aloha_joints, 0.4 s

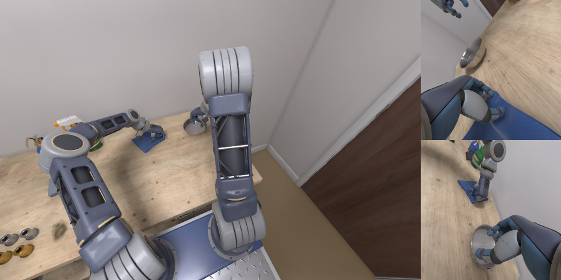R joints 7 27 -12 110 65 39 -106, 699 -189 141, 0 0 -100, 80 60 0, 20, tips 12 16 105, 13 62 105, 5 37 63, -8 34 56. L joints 26 71 54 74 -23 46 -69, 790 26 15, -1 6 -100, -13 99 6, 17, tips 13 -19 104, 13 -61 105, 5 -37 62, -8 -34 55. Torso joints 593. Camera 135 -30 681, 61 -25 -75, -38 -92 0
[0.454, 1.233, 0.945, 1.286, -0.405, 0.803, -1.212, 0.21, 0.013, -0.019, 0.104, 0.013, -0.061, 0.105, 0.005, -0.037, 0.062, -0.008, -0.034, 0.055, 0.129, 0.473, -0.211, 1.927, 1.143, 0.675, -1.846, 0.25, 0.012, 0.016, 0.105, 0.013, 0.062, 0.105, 0.005, 0.037, 0.063, -0.008, 0.034, 0.056, 0.593]

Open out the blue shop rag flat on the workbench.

[0.452, 1.234, 0.942, 1.286, -0.406, 0.801, -1.210, 0.00, 0.014, -0.033, 0.102, 0.014, -0.048, 0.103, 0.005, -0.037, 0.057, -0.008, -0.034, 0.052, 0.129, 0.473, -0.212, 1.927, 1.142, 0.675, -1.846, 0.25, 0.012, 0.017, 0.105, 0.013, 0.062, 0.105, 0.005, 0.037, 0.063, -0.009, 0.034, 0.056, 0.593]
